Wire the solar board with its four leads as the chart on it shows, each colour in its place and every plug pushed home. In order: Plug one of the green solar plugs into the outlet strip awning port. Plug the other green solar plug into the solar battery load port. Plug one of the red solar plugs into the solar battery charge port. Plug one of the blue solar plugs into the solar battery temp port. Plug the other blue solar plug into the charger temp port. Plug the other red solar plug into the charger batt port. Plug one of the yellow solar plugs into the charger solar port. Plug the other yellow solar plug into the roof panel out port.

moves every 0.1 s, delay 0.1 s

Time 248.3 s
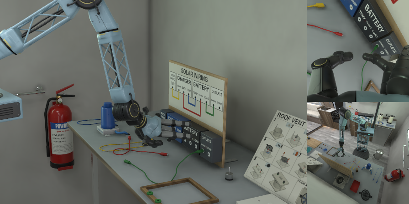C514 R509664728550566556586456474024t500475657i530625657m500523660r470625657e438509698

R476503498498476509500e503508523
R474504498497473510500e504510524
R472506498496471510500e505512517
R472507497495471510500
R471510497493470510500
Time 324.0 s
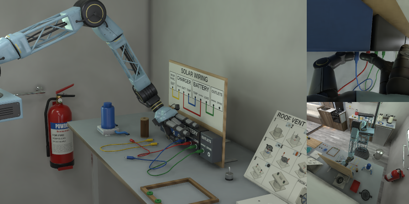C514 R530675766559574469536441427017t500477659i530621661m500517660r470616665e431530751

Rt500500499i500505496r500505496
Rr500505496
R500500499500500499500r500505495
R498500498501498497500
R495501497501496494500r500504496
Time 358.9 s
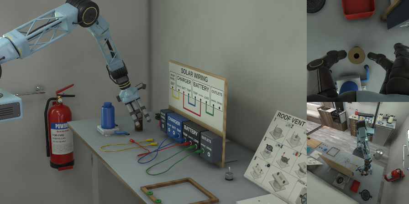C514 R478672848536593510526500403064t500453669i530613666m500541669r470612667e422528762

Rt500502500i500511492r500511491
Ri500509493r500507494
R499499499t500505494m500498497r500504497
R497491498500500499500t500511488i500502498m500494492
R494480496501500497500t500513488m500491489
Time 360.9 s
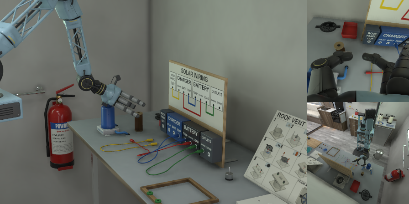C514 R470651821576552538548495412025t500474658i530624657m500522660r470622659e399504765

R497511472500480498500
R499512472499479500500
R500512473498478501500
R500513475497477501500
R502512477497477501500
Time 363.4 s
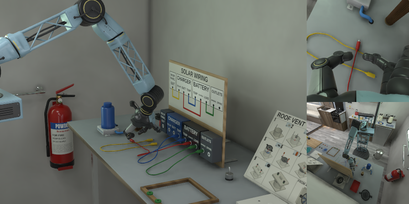C514 R476680796470581550576489564025t500475658i530625656m500523660r470623659e431529750

hold
hold
R498503503
R496506507
R494510510500501499500
R494511512
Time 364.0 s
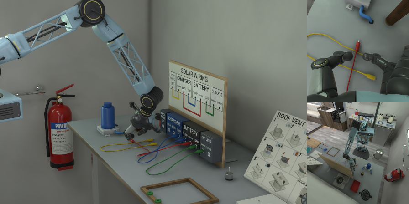C514 R475681798470581550577489563025t500475658i530625656m500523660r470623659e431530752

R494512512
R495512511
R495511508
R496509505e503506500
R498506503
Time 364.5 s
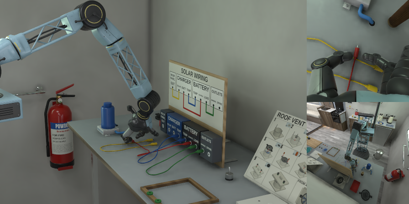C514 R472687803471581550577488563025t500475658i530625656m500523660r470623659e431534754

R500504502
hold
hold
hold
hold
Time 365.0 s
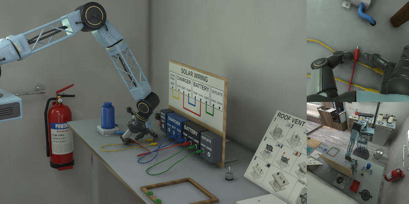C514 R472689804471582550577489563024t500475657i530625656m500523660r470623659e431535754

R499501501t500500501
hold
Rt500503501m500497500r500502498
Rt500504501m500495500
hold
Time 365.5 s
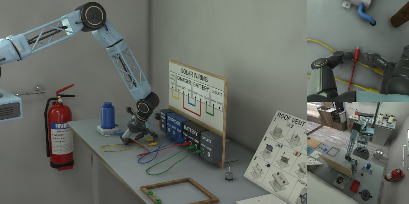C514 R472689804471582550577489563022t500476657i530625656m500522660r470623659e431535754

Rt500504500m500495500
Rt500503500m500495500
Rt500503500m500495500
Rt500503500m500495500
Rt500504500m500495500
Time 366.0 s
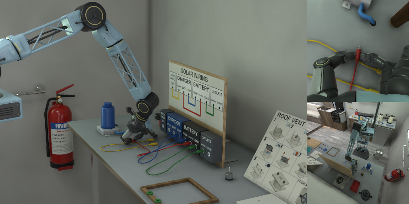C514 R472689804471582550577488563011t500480658i530625656m500514660r470622659e431535754

Rt500504500m500499500
Rt500499500m500499500
Rt500503499i500497503m500494497r500501499
Ri500495504r500499501
Rt500503499i500495505r500498502
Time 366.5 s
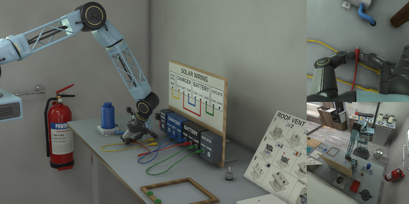C514 R472689804471582550577488563007t500482658i530624657m500512660r470622660e431535754

Ri500496504m500493497r500498502
Rt500504498i500494505m500492496r500497502
Rt500505498i500495504r500497503
Rm500491495r500497502
hold
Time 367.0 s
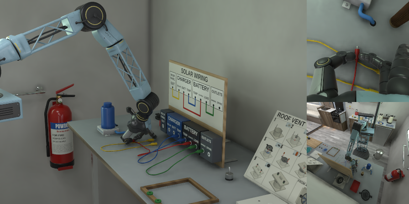C514 R472689804471582550577488563006t500482658i530614666m500512660r470617664e431534754

Rt500506497i500501499m500489494r500497502
Rt500507497i500501499r500493505
Rt500507496i500500499m500488493r500492506
hold
Rt500508495i500501499m500486492r500492505
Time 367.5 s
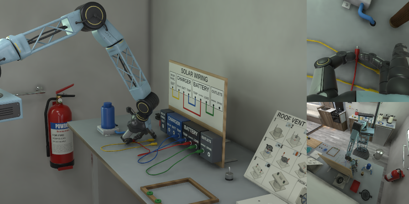C514 R472689804472582551577488563006t500482658i530609670m500512660r470615665e431534754

Rt500509496r500494504
Rt500509495i500503498m500485491r500493504
Rt500510495i500503498m500484491r500492505
Rr500508493
Rr500508494
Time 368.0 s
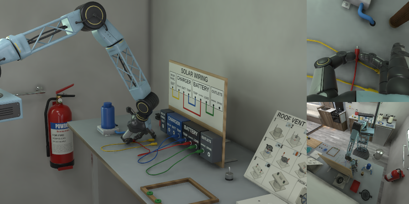C514 R472689804472582551577487563006t500482658i530607671m500512661r470612667e431534754

Ri500504498r500508494
Rr500506495
Rr500505496
Ri500506496
Ri500508494
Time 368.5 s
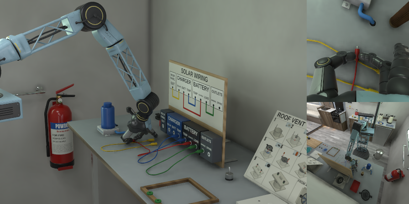C514 R472689804472582550577488563006t500483658i530609669m500512661r470624658e431534754

hold
hold
hold
R500491499501501500500
R501481498503503500500
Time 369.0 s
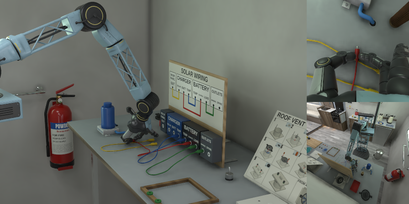C514 R472689804471582550577488563006t500483658i530613667m500512661r470625657e431534754

R503474494509508499500
R504475489515512498500
R507478484520516496500
R507482484522519495500
R508487485519520493500
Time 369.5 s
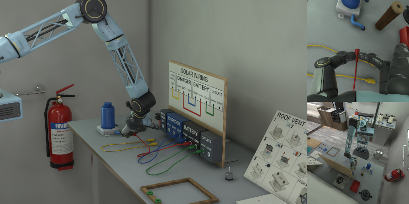C514 R474677800486569571586473543006t500482658i530613667m500512661r470625657e437524734

R509490487514521491500e516498456
R509492489510521490500e514499457
R508494490506521491500e511500463
R508496491503520492500e504500483
R508496493501520493500
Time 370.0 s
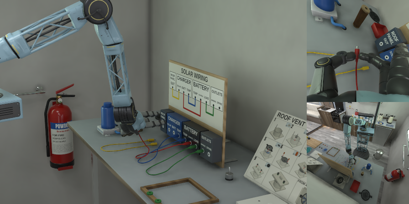C514 R480672795524553582589455503006t500482658i530612667m500512661r470625657e443523717

R508497495499521493500
R509497495498522493500
R509498495497523494500
R510498496496523495500
R511498497495523496500
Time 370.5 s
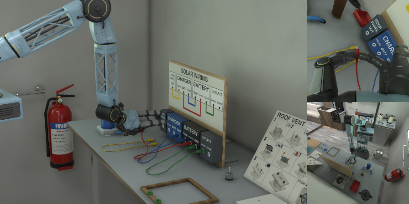C514 R485670791557550565579445473006t500482658i530612667m500511661r470625657e438521730

R512498497494524496500
R512498497493525497500
R513499498493525498500
R514499499494524499500
R515500498494524499500
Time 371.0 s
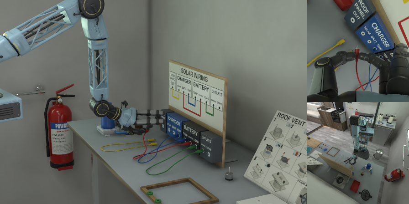C514 R492670789579552531560438450006t500482658i530612667m500511661r470625657e427520748

R516500499494524500500
R518501500495524502500e488507524
R521503501495524504500e503511506
R523505501496522505500e510515499
R521507502497519506500e509517501
